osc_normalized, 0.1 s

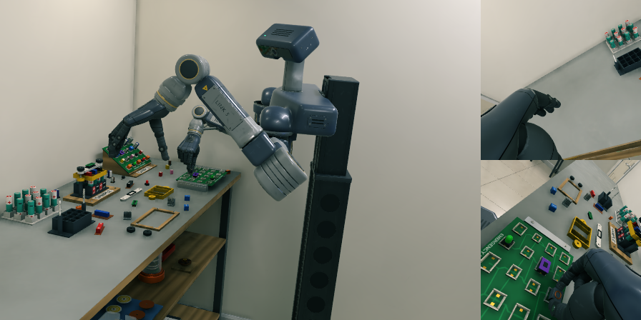R 380 -443 46, -1 1 -100, 27 96 0, 5, tips 16 33 124, 16 61 125, 7 45 62, -10 42 56, -22 42 51. L 394 428 330, 0 0 -100, -100 0 0, 96, tips 15 12 123, 21 -106 124, 4 -106 125, -13 -107 122, -28 -104 102. Base. Camera 133 1589 650, 2 -97 -26, -100 -5 9

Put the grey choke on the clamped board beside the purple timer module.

[0.000, 0.000, -0.010, 0.000, 0.000, 0.000, 1.00, 0.000, 0.000, 0.000, 0.000, 0.000, 0.000, 0.000, 0.000, 0.000, 0.000, 0.000, 0.000, 0.000, 0.000, 0.000, 0.000, 0.000, 0.000, 0.000, 0.000, 0.000, -1.00, 0.000, 0.000, 0.000, 0.000, 0.000, 0.000, 0.000, 0.000, 0.000, 0.000, 0.000, 0.000, 0.000, 0.000, 0.000, 0.000, 0.000, 0.000]
